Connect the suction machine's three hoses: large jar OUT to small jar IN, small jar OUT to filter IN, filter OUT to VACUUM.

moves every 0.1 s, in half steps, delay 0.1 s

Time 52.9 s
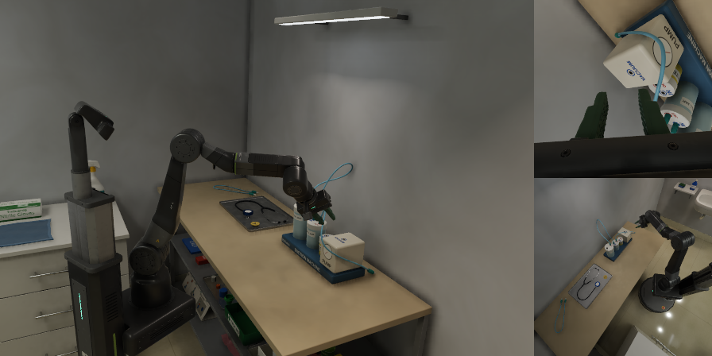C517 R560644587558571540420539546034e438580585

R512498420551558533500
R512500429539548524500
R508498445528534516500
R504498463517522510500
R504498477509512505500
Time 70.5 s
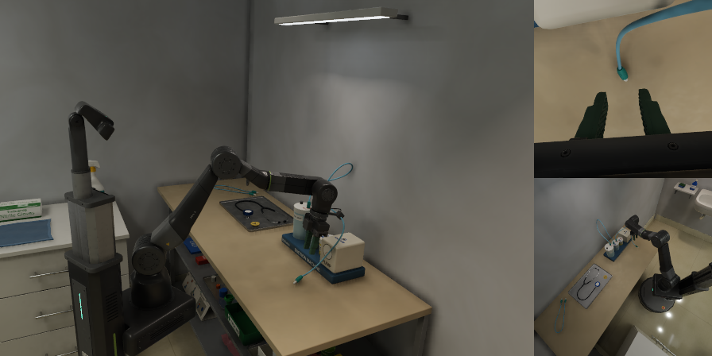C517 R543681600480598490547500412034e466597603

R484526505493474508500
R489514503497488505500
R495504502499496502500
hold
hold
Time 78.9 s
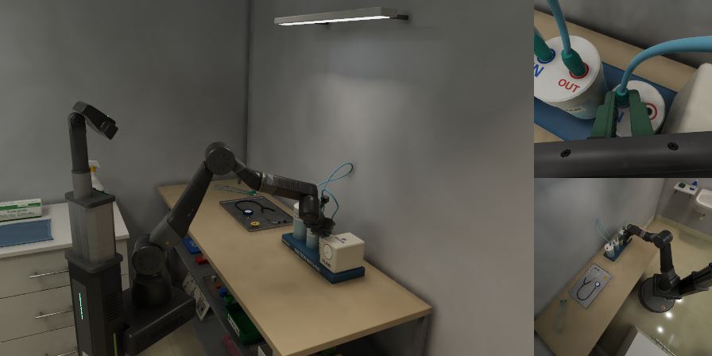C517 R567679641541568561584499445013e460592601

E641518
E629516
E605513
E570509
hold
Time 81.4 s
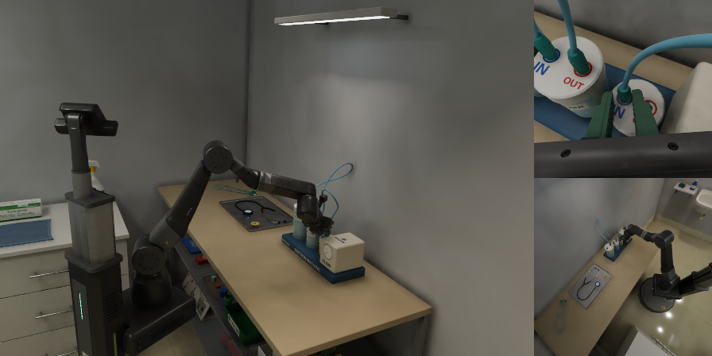C517 R563675639543566561583497444020e456589600

R406492514
R391512530500498502500
R387526547494490504500
R393530560486476502500
R404528578478460498500
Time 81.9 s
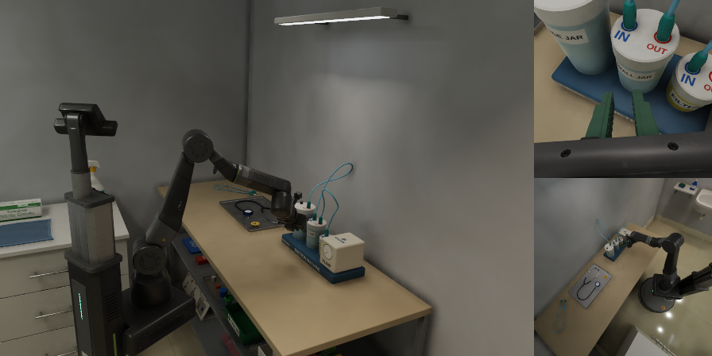C517 R533680651536571561589495454020e439581602

R416524594472446495500
R432518606468438489514
R449512615466434483500
R461508621464430479500
R467504623461428475500
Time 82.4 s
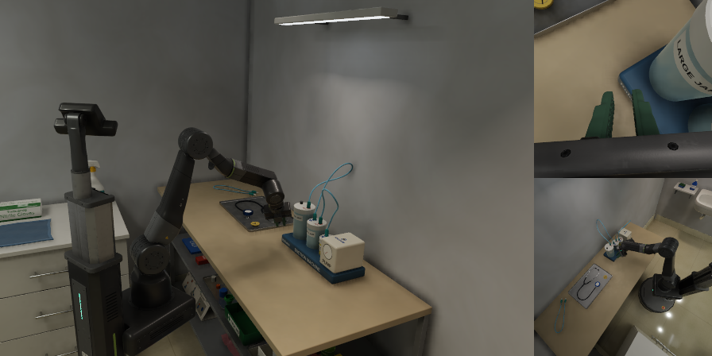C517 R519684678515585551597477510024e439584616

R471504621459428471500
R471504621459430467500
R471504623459432465500
R473502623459436465500
R473502621459440463500
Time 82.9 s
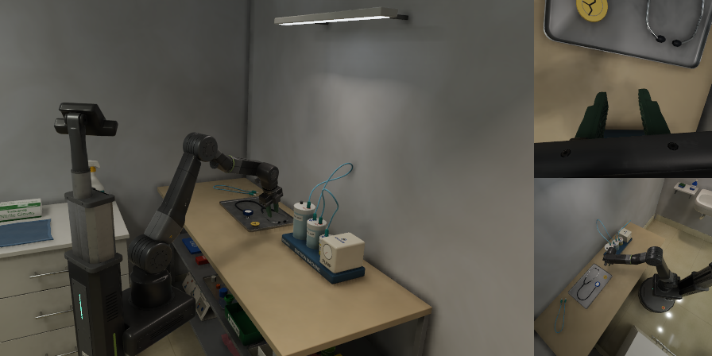C517 R512685711517596524559471575034e438593640

R475502621459444461500
R475502623461450461500
R475504623465454459500
R475502623471460459500
R475502623475466461500
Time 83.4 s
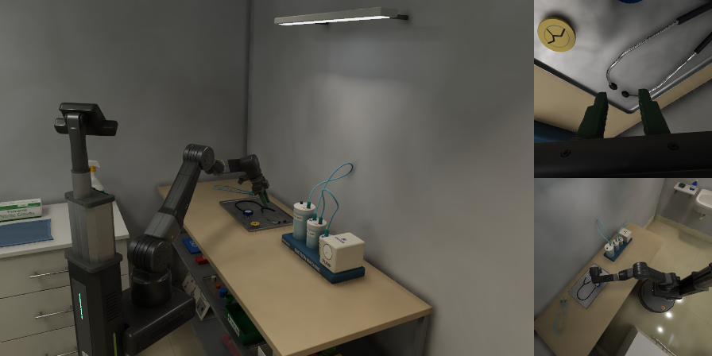C517 R504686749549587503507492600034e431612667

R477502619481474462500
R478502611489480466500
R482500594497484474500
R490500568504490482500
R495500544506494488500
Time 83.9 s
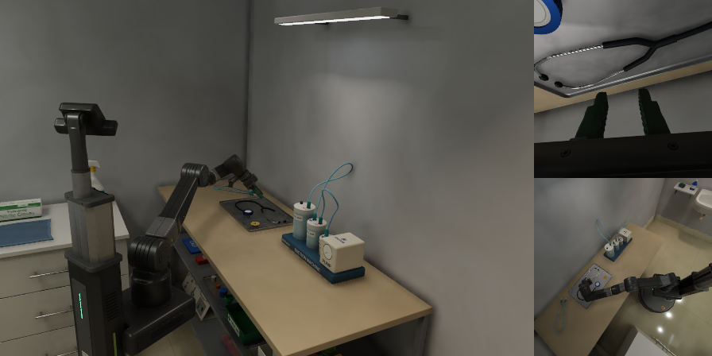C517 R499687774568573507491500600034e425637685

R497498526504496492500
R498498514
R500498504502500498500
R502498498
hold
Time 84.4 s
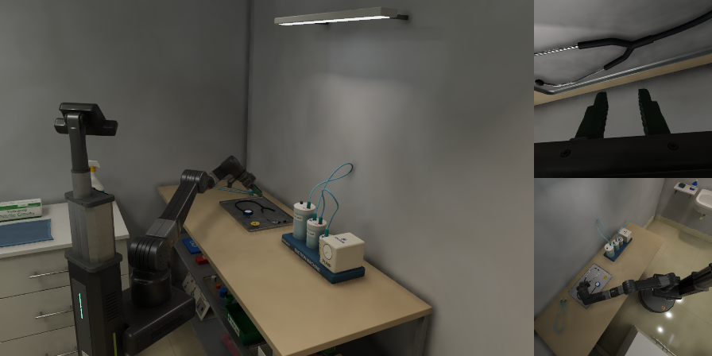C517 R498687777570571508489499599034e424642687

hold
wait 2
R502498494
R504498494
hold
hold
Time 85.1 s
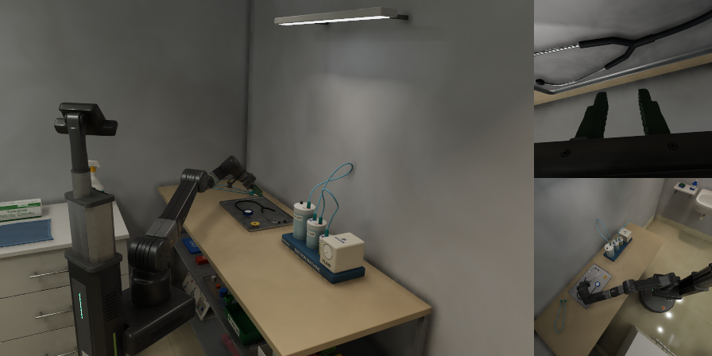C517 R499687777570571508489499599034e424641687

hold
hold
B503505500
B510513500
B518523500
R498502502 B525533500
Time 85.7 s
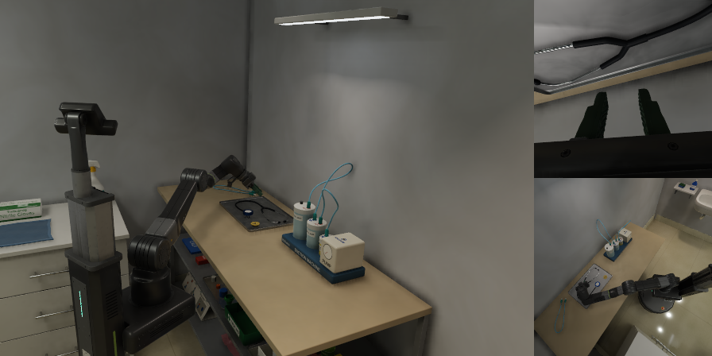C517 R497687785570571509489499599034e423642693

B530541500
B534546500
B537550500
B538552500
B538551501
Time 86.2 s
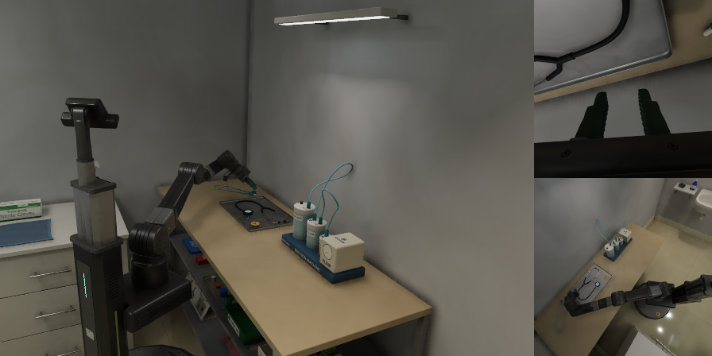C517 R488687813570571508489499599034e413642723

B536548501
B533544500
B528538500
B522530500
B515520500
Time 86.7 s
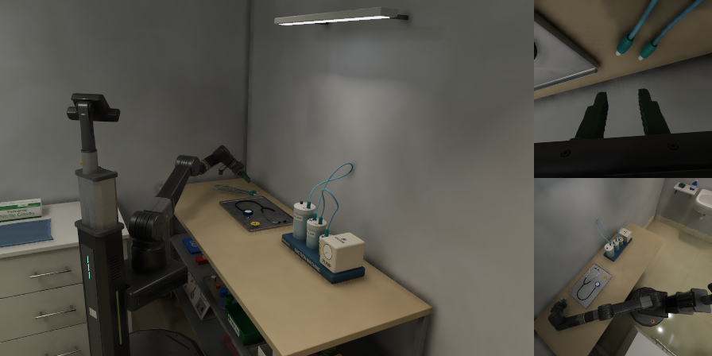C517 R479687840570571508489499599034e405641750

B507510500
hold
hold
hold
hold
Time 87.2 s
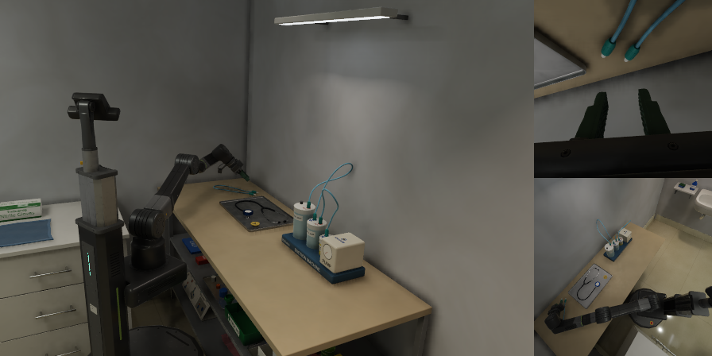C517 R479687842570571509489499599034e404641752

hold
hold
hold
E491499
E467496
E434493
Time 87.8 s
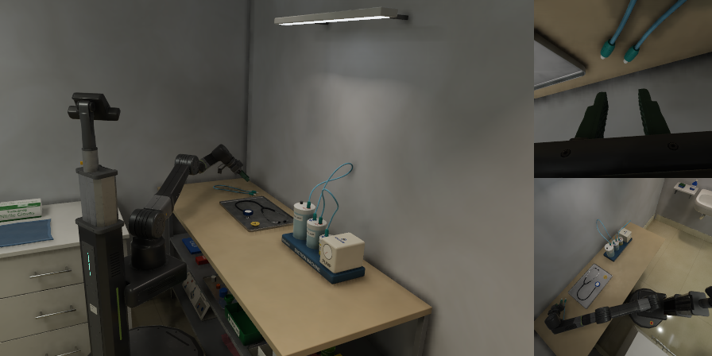C517 R478687843570571509489499599034e404642753

E401490
E376487
E363485
E364485
E380487
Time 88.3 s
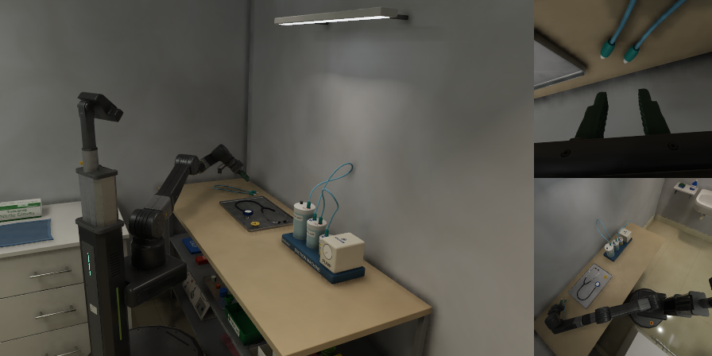C517 R478687843570571509489499599034e404642753

E408491
E444495
hold
hold
hold
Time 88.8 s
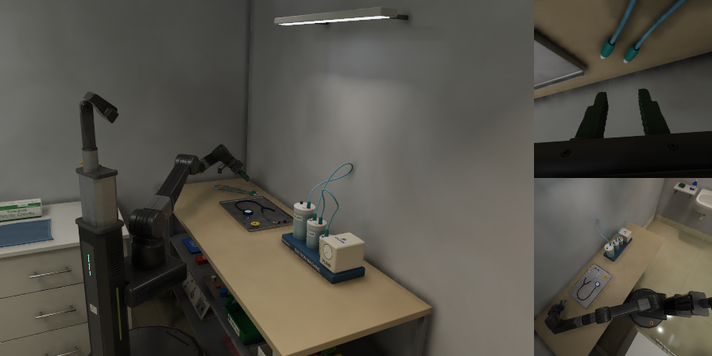C517 R478687843570571509489499599034e404641753

hold
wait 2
R507516493
R516536489501502503500
R524560484502504504500
R527574484502506504500
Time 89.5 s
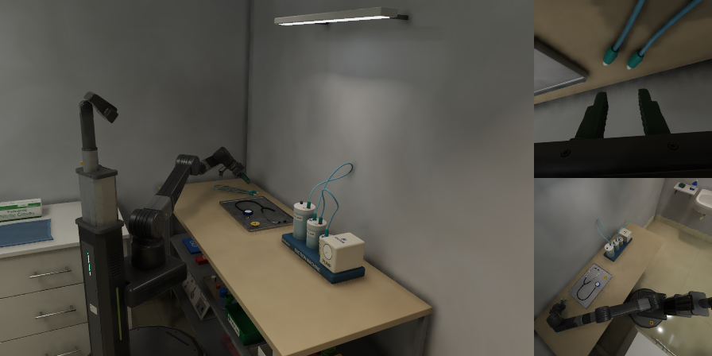C517 R481694841569572508491498600034e406642752

R521570485501504503500
R515554491
R508532495
R502518497
hold
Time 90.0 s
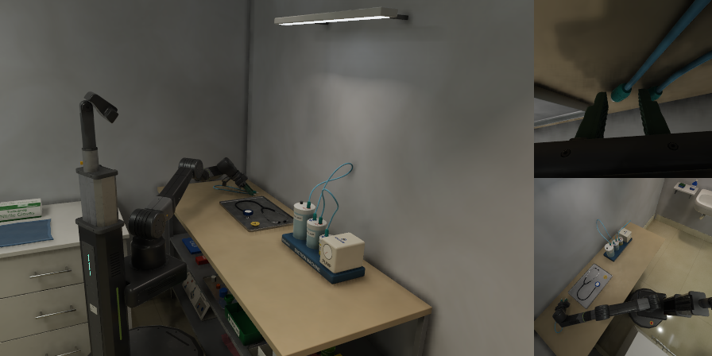C517 R485708839568573507493498600034e408647753

hold
hold
R501498498500500500466
hold
hold
hold
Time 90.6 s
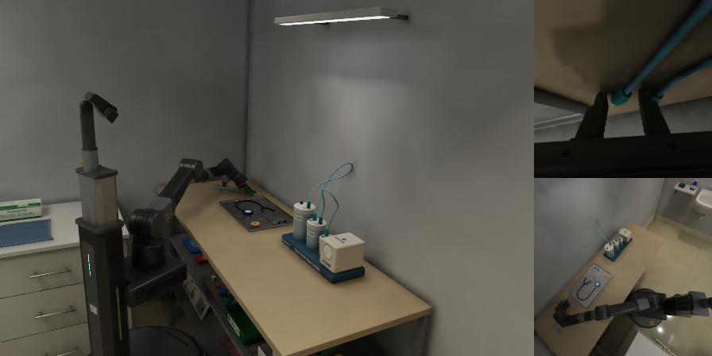C517 R485708839568573507492498600013e409647753

R499498497
hold
hold
hold
R498480496
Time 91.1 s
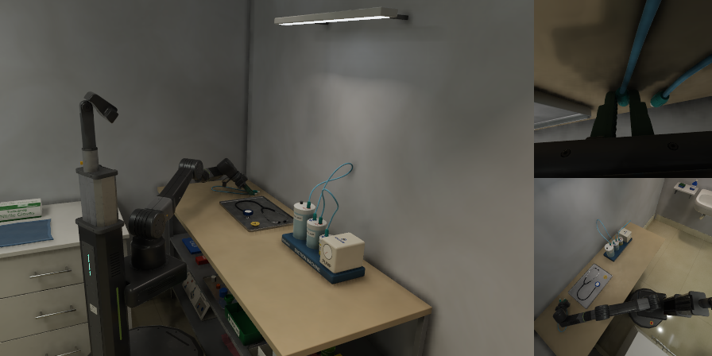C517 R485708839568573507493498600013e408647753

R497458493
R493426489503500502500
R489402484508502503500
R480380478512502503500
R478372475514502504500
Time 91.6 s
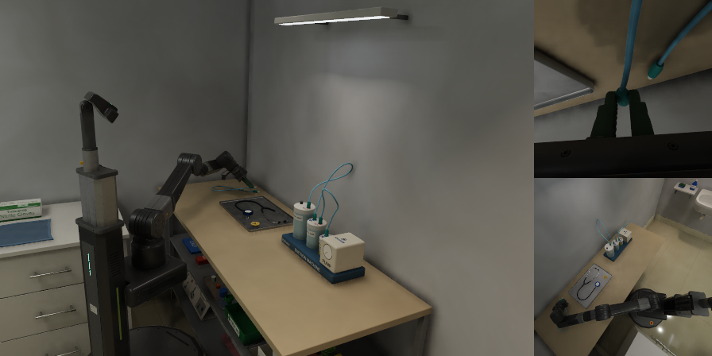C517 R482687837567573510493492599013e406632748

R476370471517502506500
R476372471520502505500
R474370470521502504500
R476370471523502505500
R476372471525502506500
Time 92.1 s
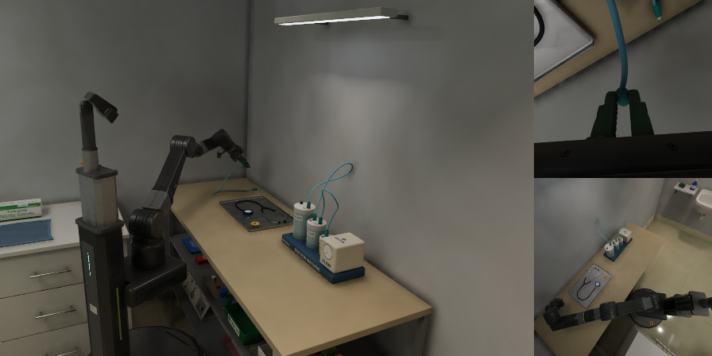C517 R476652830564573523496473596013e401608732

R476372471526502507500
R473372472528502508500
R475370473529502506500
R475370473531500507500
R476370471531500507500
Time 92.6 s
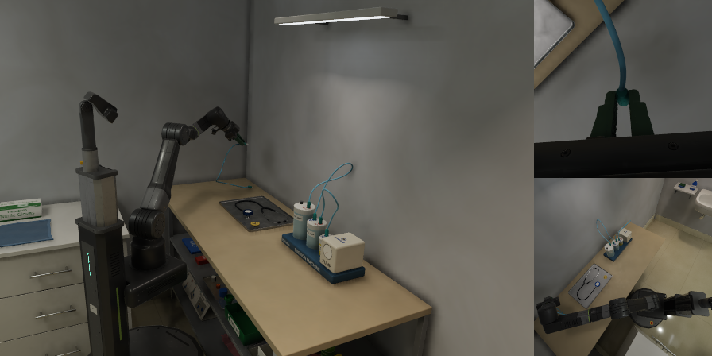C517 R469618823560568541499449586013e396593716

R474370470534500507500
R473370472534500507500
R474370470535498508500
R478372467535498508500
R485376453534500509500
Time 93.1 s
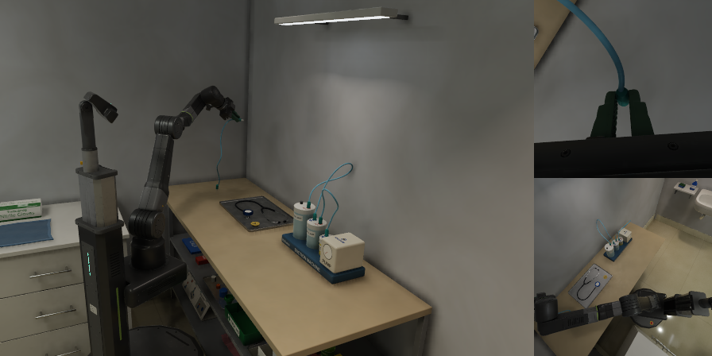C517 R462583815556556561503425566013e392584702

R493386435531502510500
R508408411526506511500
R521432393520510513500
R534458380515512514500
R542476375512516515500
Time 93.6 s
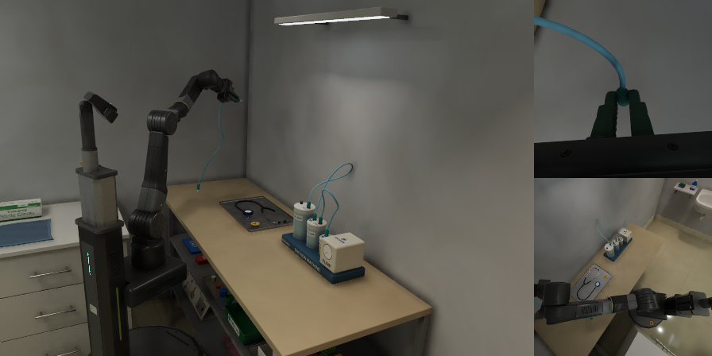C517 R464562794554547570514413547013e390576681

R545486375512518515500
R545490375512520515500
R546490373512520515500
R546490373513522513500
R545490375516524512500
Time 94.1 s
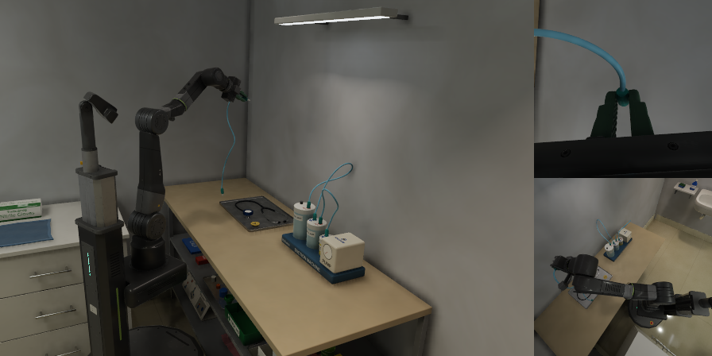C517 R478558757560546565534411531013e384573661

R546488376516526512500
R546490376516526512500
R546490376517528511500
R545490375518530509500
R546490376518530509500
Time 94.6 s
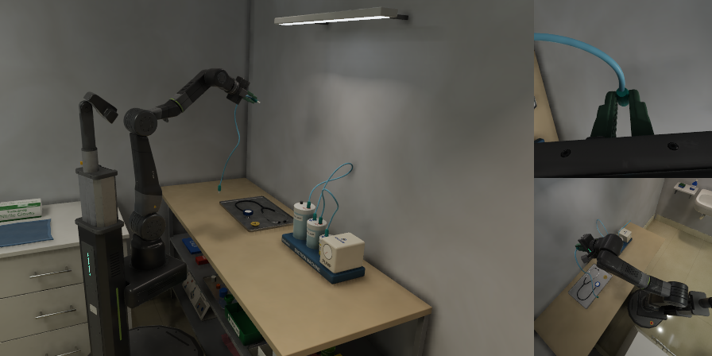C517 R489556726570543557547412508013e376573652

R547492374519532507500
R549498375519532507500
R548510377518532509500
R549528382516532512500
R548548388514530516500
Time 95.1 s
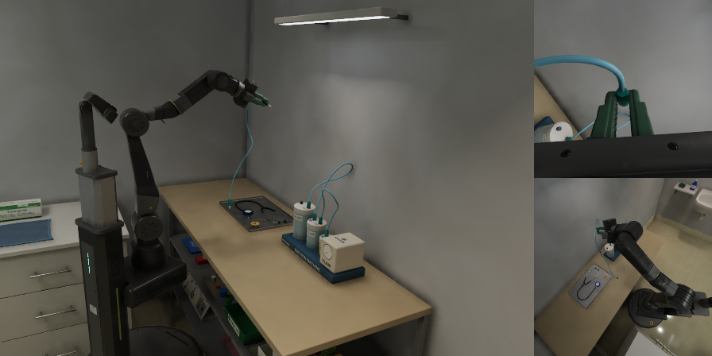C517 R502556692581540543552417478013e372573652

R548566396514528518500
R547580405515526521500
R545590412515524521500
R543594416515524521500
R542594418515524521500
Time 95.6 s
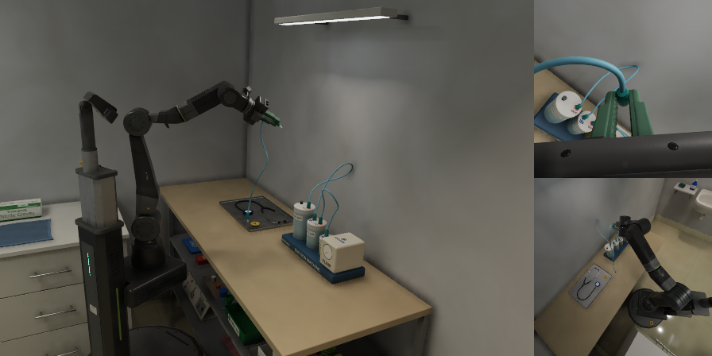C517 R516579663582550529558434452013e378573655

R541596419518522520500
R541596419518522520500
R540594417518522520500
R539594418519522519500
R537594417520522517500
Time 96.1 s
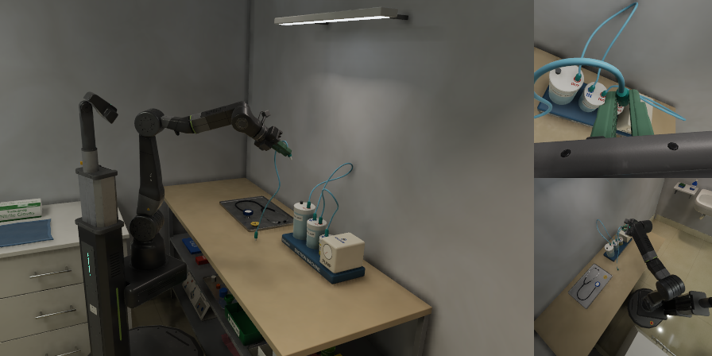C517 R527605641576561522556456430013e393574653

R534594418518522516500
R533594417518522516500
R530594417517522515500
R532596421518520513500
R536598431518518513500
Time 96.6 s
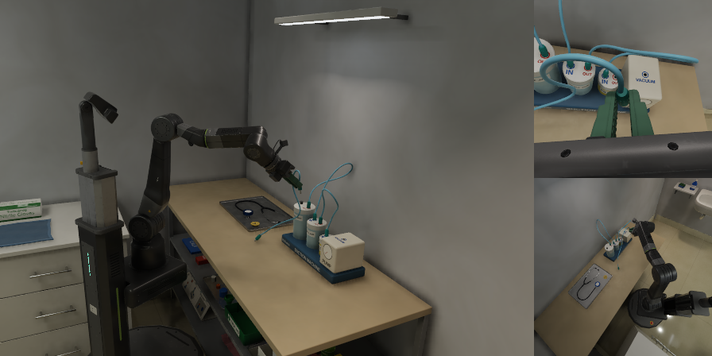C517 R537631618571568519545477414013e411578646

R551600459518512513500
R565598493515506509500
R575588530515500507500
R581574559513494506500
R581564574511492502500
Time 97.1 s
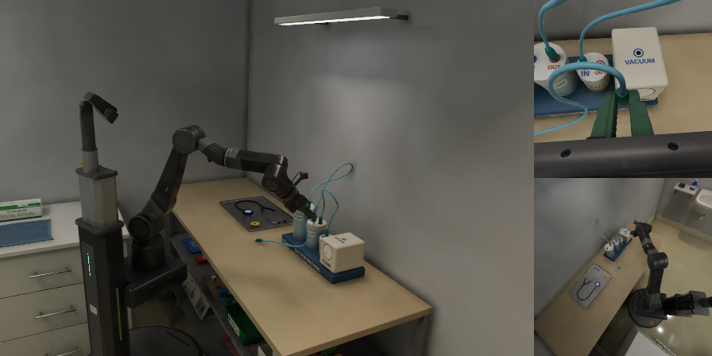C517 R555656619565571527543494410013e434589640

R574558574509492501500
R558542559507492500500
R541528544506494499500
R524516526
R514510516
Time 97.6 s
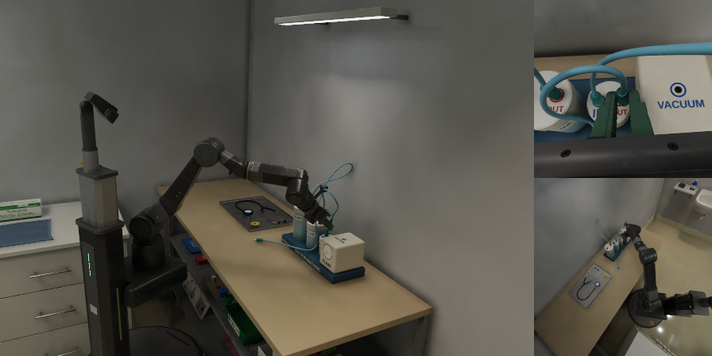C517 R570667632563570534548499413013e448598642

R505502508
hold
hold
hold
R498498499
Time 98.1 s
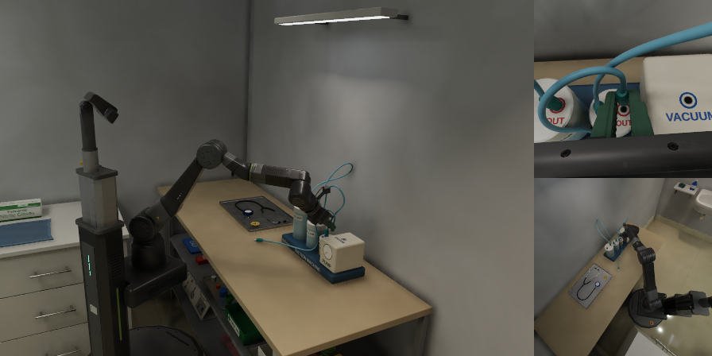C517 R571668634563570534548499412013e449599642

hold
R497498501502500501500
R497498501
hold
hold
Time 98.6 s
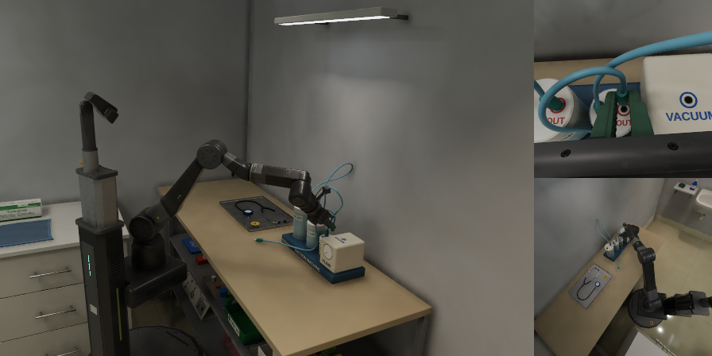C517 R571668634563570535548500412013e449599642

hold
hold
R496510500
R494522501501500498500
R496524502
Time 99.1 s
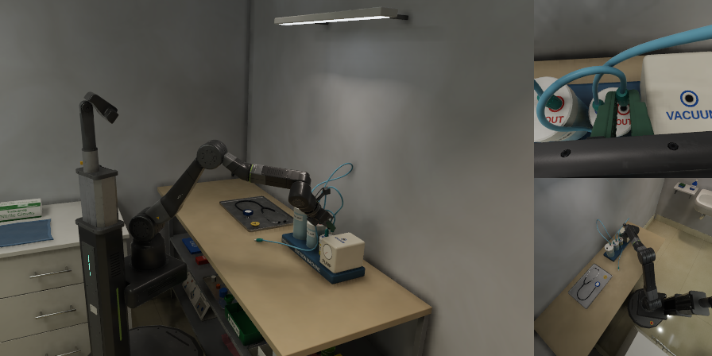C517 R571671634563569535548500412013e449599642

R497520501
R497518501
R497516501
R497516501
R498520499
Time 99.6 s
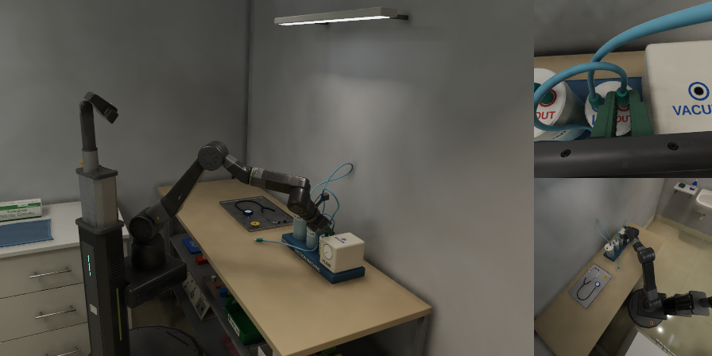C517 R570676634564569535549500413012e450600642

R498528499
R498534499
R498536499
R500542500497500505500
R500544500
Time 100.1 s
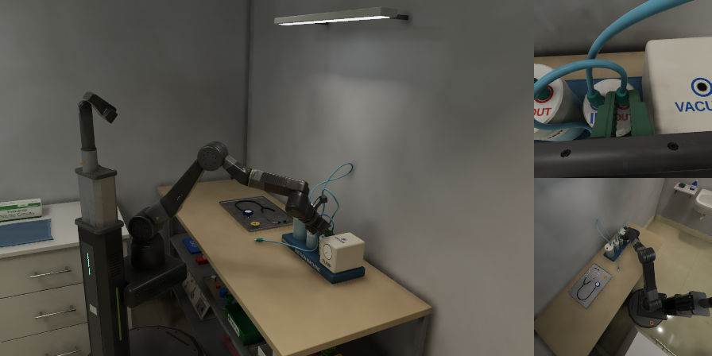C517 R570678634565566536549500413013e451601641

R500540500
hold
hold
R500520500
R500504500
R500498500
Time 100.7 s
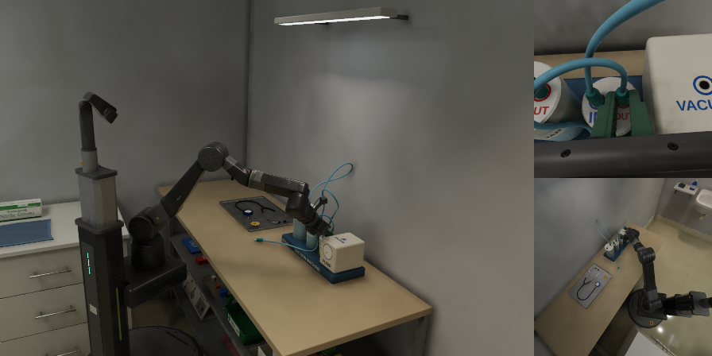C517 R570678634564568536549500413013e451601641

R500494500
R498492499
hold
hold
R497496501500500500500
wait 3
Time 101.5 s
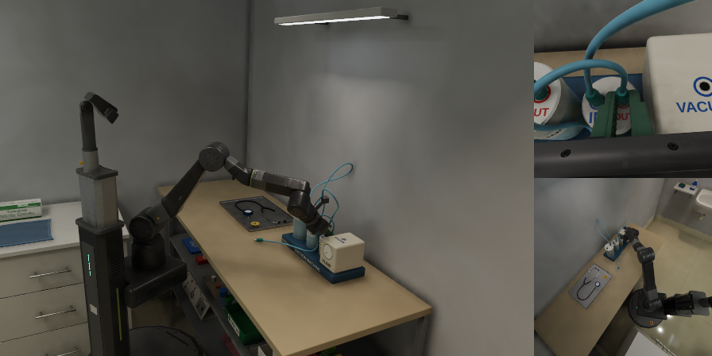C517 R570678634563569535549500413013e451601641

R497498501
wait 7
R497498501500500500510
R497498501500500500507
hold
hold
R498498499
R491486495499500497500
